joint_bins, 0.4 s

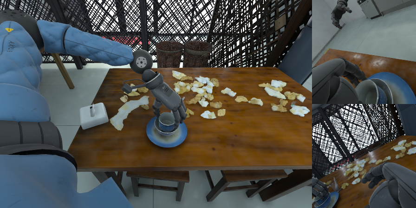R joints 75 69 -66 120 123 -30 26, 504 -133 168, -31 85 -43, 94 34 0, 80, tips 16 -2 124, 28 94 125, 6 95 125, -17 95 121. L joints -30 110 34 123 120 -40 -45, 467 263 82, 4 1 -100, -26 97 0, 58, tips 17 -10 124, 27 -83 125, 6 -85 125, -15 -77 121. Torso joints 174. Camera 199 59 458, 53 52 -67, 70 -71 0

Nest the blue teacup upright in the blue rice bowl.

128 128 128 128 128 128 128 212 128 128 128 128 128 128 128 128 128 128 128 128 124 129 127 128 126 132 126 119 127 149 131 129 115 129 128 119 129 128 127 128 128
